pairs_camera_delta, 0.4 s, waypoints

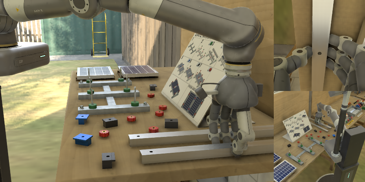R 236 132 784, 1 97 24, -17 -24 96, 26, tips 0 -25 174, 30 24 177, 0 24 178, -30 24 177. Base. Camera 348, -1 -97 -25

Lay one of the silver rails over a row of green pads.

position x=-2 y=-27 z=-6 rotation rx=-0.1 ry=+0.3 rz=+0.0 grip=-15 thumb thumb_x=+0 thumb_y=+23 thumb_z=-9 index index_x=+0 index_y=-13 index_z=-4 middle middle_x=+0 middle_y=-14 middle_z=-4 ring ring_x=+0 ring_y=-13 ring_z=-4 | base forward=+0 left=+0 turn_left=+0.0
